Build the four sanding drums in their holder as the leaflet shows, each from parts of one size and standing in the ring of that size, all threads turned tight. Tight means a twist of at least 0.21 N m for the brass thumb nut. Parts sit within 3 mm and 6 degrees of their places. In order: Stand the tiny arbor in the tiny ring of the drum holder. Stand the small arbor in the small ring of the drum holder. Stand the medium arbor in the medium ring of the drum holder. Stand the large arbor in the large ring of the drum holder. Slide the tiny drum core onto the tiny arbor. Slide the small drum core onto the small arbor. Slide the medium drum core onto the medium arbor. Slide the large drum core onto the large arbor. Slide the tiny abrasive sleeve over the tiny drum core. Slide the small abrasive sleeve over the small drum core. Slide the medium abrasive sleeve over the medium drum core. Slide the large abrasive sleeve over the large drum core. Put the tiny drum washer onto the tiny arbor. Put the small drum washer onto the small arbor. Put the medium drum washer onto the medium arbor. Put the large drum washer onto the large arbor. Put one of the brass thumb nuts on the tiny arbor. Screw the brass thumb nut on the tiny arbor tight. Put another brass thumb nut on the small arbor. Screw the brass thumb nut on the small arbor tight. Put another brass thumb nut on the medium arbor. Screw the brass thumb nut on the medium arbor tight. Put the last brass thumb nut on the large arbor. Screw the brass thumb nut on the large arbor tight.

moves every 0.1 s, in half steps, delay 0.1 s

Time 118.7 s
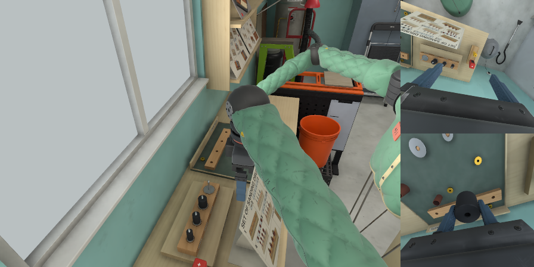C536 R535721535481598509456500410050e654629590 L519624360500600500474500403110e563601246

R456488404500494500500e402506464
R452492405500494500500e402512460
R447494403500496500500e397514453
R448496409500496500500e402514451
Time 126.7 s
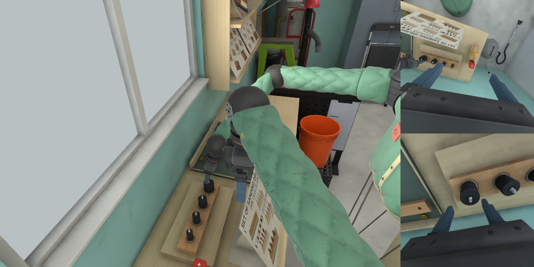C536 R495729468481598507468500405065e590639551 L519625360500600500474500403110e563600246

R541504594498500496500
R543512599498500496500
R543516599498500494500
R545518598498500494500e552500540
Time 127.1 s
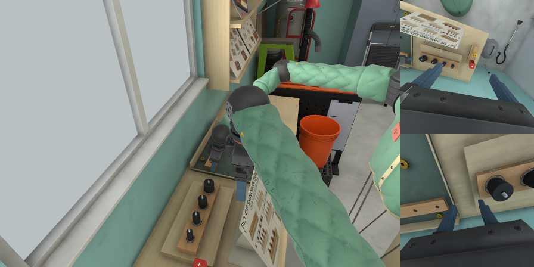C536 R504731488484598505468500405051e603638563 L519624360500600500474500403110e563600246

R545518598498500494500
R543516599
R545518603498500494500
R544518601498500494500
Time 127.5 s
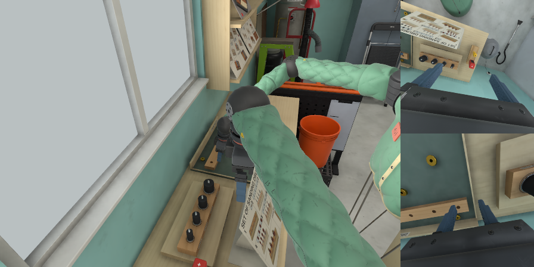C536 R513735510487599504468499405051e618637573 L519624360500600500474500403110e563601245

R545518603499500494500
R543518599
R542516597498500496500e541500519
R545518598498500494500e540500517
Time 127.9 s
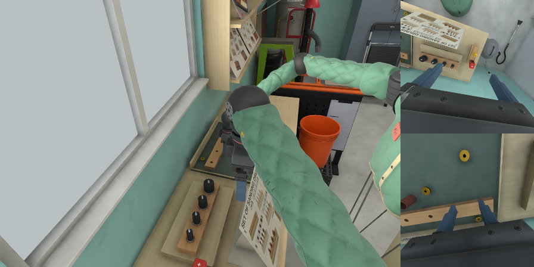C536 R522740532491600503468500405051e632637581 L519624360500600500474500403110e563601245

R542516597499500494500e537502515
R544518601499500494500e539504514
R542516597498500496500e533504512
R542516593498500496500
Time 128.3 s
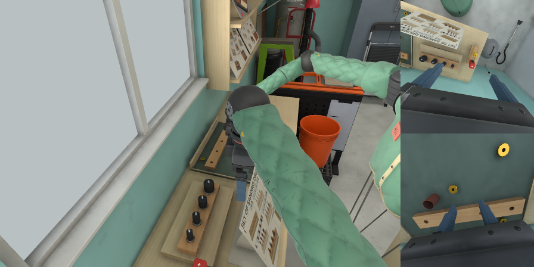C536 R531744554495600501469500405051e644636586 L519624360500600500474500403110e563600245

R538514584500500496500
R533512575499500494500
R525508557
R520506541498500496500
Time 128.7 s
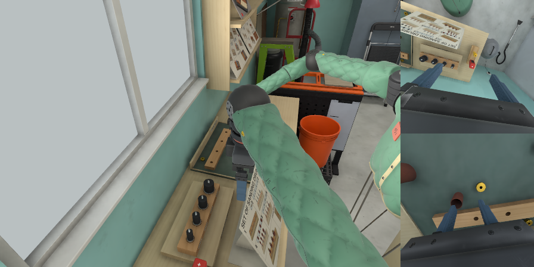C536 R539748572499600500469499405051e652637589 L519624360500600500474500403110e563601246

R513502525
R507498510
hold
hold
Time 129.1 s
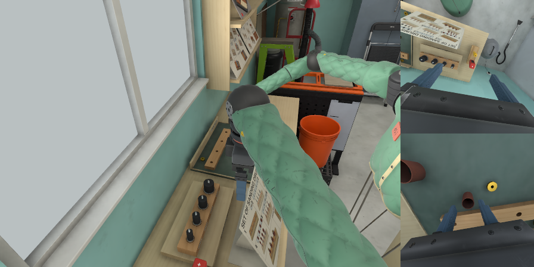C536 R541749577500600499469499405051e655637589 L519624360500600500474500403110e563601246

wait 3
R502496495
hold
hold
R501508497
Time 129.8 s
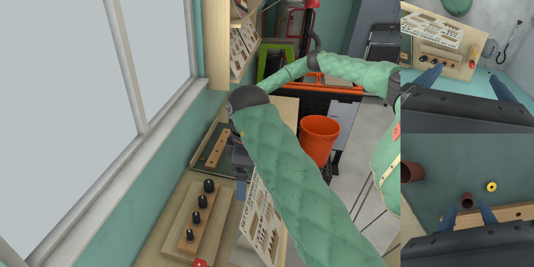C536 R541749577500600499469499405051e655637589 L519624360500600500474500403110e563601246

R499522498
R499534498502500499500
R501536497e464516487
R503530497
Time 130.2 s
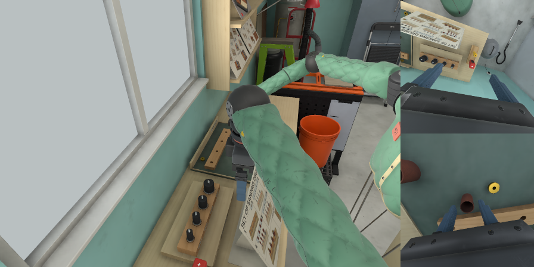C536 R541755576501600500469500405051e653639588 L519624360500600500474500403110e563601246

R502518499
R504508498
hold
R501496497501500502475
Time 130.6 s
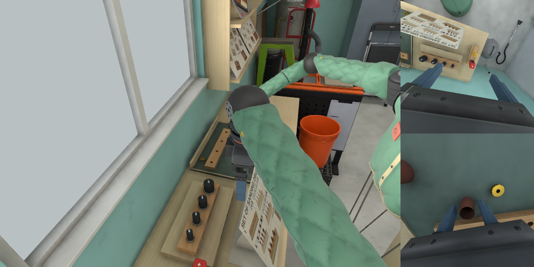C536 R541759577501600500469500405051e651640588 L519624360500600500474500403110e563601246

hold
hold
hold
hold
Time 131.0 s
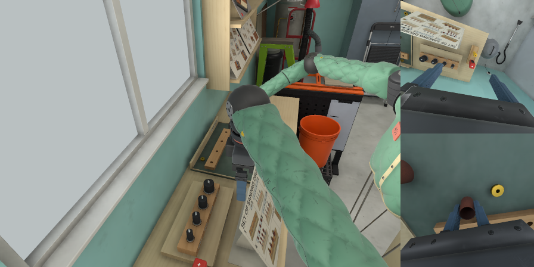C536 R541759577500600500469500405031e651640588 L519624360500600500474500403110e563601246

hold
R502496499500500500494
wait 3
R501488497
R500478496
R498462490
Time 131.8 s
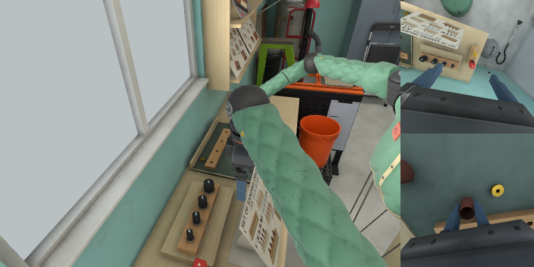C536 R541759577500600500469500405030e651640588 L519624360500600500474500403110e563601246

R494450481500498500500
R482438458500494500500
R469434435500494500500
R461440421502494499500
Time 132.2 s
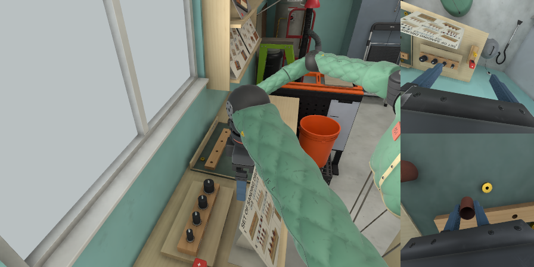C536 R538749572500600500471500404030e651637588 L519624360500600500474500403110e563601245

R456448414502492499500e435490480
R454452409500492500500
R457456410499492498500
R457458412499492498500
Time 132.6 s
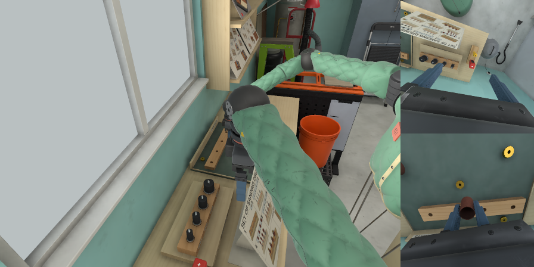C536 R528737553500600501476501403030e642634586 L519625360500600500474500403110e563601246

R456456408498492501500
R456458408499492503500e427494466
R456462410500492500500
R457464405500492500500
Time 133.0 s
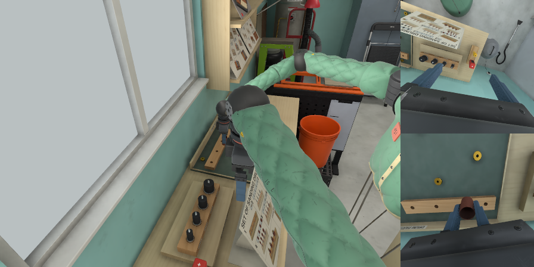C536 R519729534500600500482500402030e630632581 L519624360500600500474500403110e563601246

R458468403500492500500
R460472404500492500500
R463474405500492500500e420500447
R463478400498492501500e421498445
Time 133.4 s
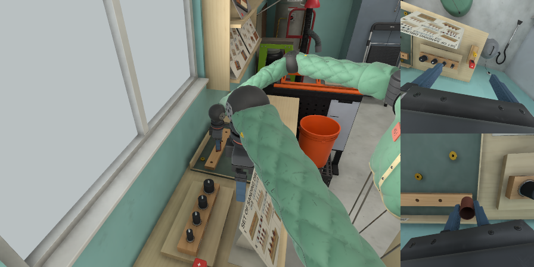C536 R509722513501600501488501401030e615631573 L519625360500600500474500403110e563601246

R464482398498492501500
R466488397501492502500
R470490400501492502500
R472494401500492500500
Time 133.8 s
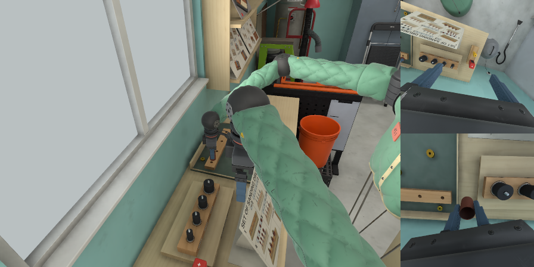C536 R500719490500600501494501400030e600630562 L519625360500600500474500403110e563601245

R472496401498492501500
R471498399498492501500
R472498396500492500500
R472498396500492500500e431512412
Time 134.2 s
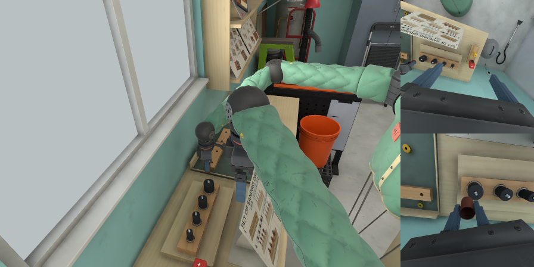C536 R493719468500600500500500400030e587632549 L519625360500600500474500403110e563600246

R472496401501494502500e439510415
R472496396499492503500e439510409
R473498398498492501500e441516404
R471496399500492500500
